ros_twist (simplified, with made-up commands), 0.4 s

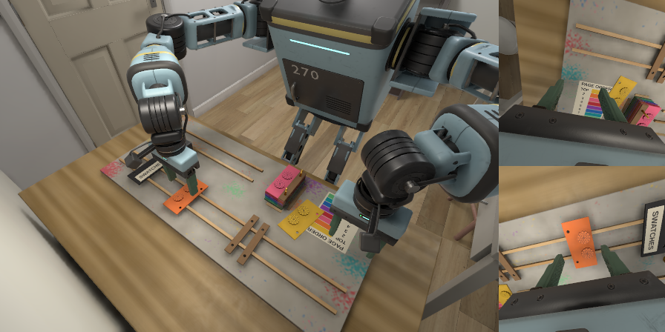R 604 -118 69, 0 -1 -100, 0 -100 1, 70. L 525 285 104, 1 0 -100, -2 -100 0, 65. Base. Camera 833 277 561, -55 -43 -72, -60 80 -2

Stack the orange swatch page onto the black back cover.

right_twist: {linear: {x: 0.006, y: -0.001, z: -0.088}, angular: {x: 0.00, y: 0.00, z: 0.00}}
right_gripper: {position: 0.070}
left_twist: {linear: {x: 0.000, y: 0.000, z: 0.000}, angular: {x: 0.00, y: 0.00, z: 0.00}}
left_gripper: {position: 0.065}
cmd_vel: {linear: {x: 0.000, y: 0.000}, angular: {z: 0.000}}
